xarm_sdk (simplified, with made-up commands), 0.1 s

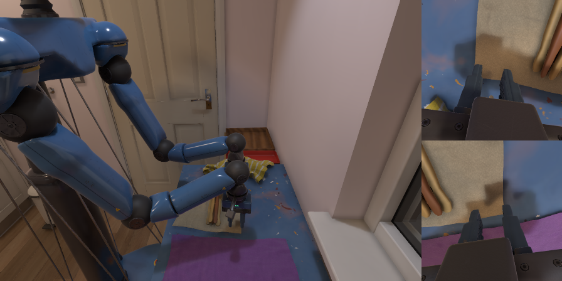R 524 -62 860, -1 0 -100, 100 -8 -1, 30. L 534 105 870, 3 0 -100, -99 10 -3, 27. Base. Camera 494 -612 1504, -7 87 -48, 100 6 -5
right.set_servo_cartesian([523.6, -61.7, 860.1, -179.6, 0.2, 85.4])
right.set_gripper_position(275)
left.set_servo_cartesian([533.8, 104.7, 870.3, -178.4, 0.0, -95.7])
left.set_gripper_position(248)
base.move(0.0, 0.0, 0.0)

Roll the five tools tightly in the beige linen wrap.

right.set_servo_cartesian([526.8, -46.7, 855.8, -179.6, 0.2, 84.6])
left.set_servo_cartesian([539.3, 96.7, 856.0, -179.9, -0.2, -95.7])
